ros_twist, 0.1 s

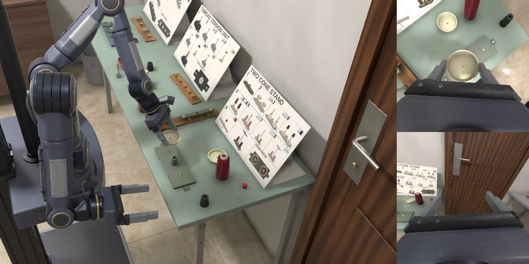R 227 -448 361, 99 -13 -11, -10 -97 24, 110. L 451 11 125, 37 -34 -86, -67 -74 0, 78. Base. Camera 26 -1182 1302, 31 67 -67, 92 -38 4

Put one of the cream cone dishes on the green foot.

right_twist: {linear: {x: 0.000, y: 0.000, z: 0.000}, angular: {x: 0.00, y: 0.00, z: 0.00}}
right_gripper: {position: 0.110}
left_twist: {linear: {x: 0.000, y: 0.000, z: 0.000}, angular: {x: 0.00, y: 0.00, z: 0.00}}
left_gripper: {position: 0.072}
cmd_vel: {linear: {x: 0.023, y: -0.023}, angular: {z: 0.02}}
